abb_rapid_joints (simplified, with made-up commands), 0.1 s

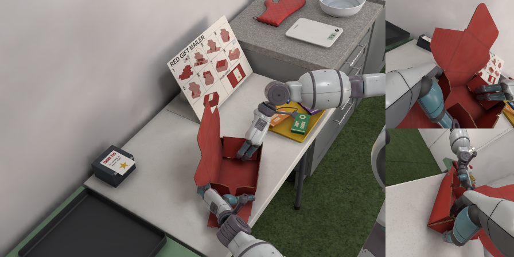R joints 39 38 -44 97 75 -54 -81, 638 -97 47, 42 13 -90, -20 98 5, 39, tips 21 28 154, 30 89 154, 6 86 154. L joints 14 35 -28 99 71 -19 30, 600 89 41, 12 -88 -46, -99 -14 0, 119, tips 22 36 138, 29 -133 151, 6 -136 150. Torso joints 539. Base. Camera 22 942 1338, 46 -56 -69, -81 -58 -8
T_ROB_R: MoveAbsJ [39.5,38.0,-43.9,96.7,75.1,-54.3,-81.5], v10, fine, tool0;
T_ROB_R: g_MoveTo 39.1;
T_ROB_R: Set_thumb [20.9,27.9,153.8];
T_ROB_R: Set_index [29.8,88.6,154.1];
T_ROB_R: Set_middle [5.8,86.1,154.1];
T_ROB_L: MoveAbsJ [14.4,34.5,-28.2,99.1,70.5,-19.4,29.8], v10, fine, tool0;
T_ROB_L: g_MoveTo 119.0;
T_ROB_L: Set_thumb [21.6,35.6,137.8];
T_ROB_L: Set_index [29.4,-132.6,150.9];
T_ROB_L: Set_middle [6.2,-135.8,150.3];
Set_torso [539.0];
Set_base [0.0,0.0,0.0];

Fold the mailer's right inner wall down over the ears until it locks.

T_ROB_R: MoveAbsJ [37.9,37.3,-42.6,95.8,75.5,-49.3,-86.4], v150, fine, tool0;
T_ROB_R: g_MoveTo 24.1;
T_ROB_R: Set_thumb [20.9,32.0,153.5];
T_ROB_R: Set_index [29.8,88.4,154.0];
T_ROB_R: Set_middle [5.8,85.9,154.0];
T_ROB_L: MoveAbsJ [14.4,34.5,-28.2,99.1,70.3,-19.5,29.9], v10, fine, tool0;
T_ROB_L: Set_thumb [21.6,32.7,139.7];
T_ROB_L: Set_index [29.4,-133.6,150.9];
T_ROB_L: Set_middle [6.2,-135.9,150.3];
Set_base [0.0,-0.1,0.0];
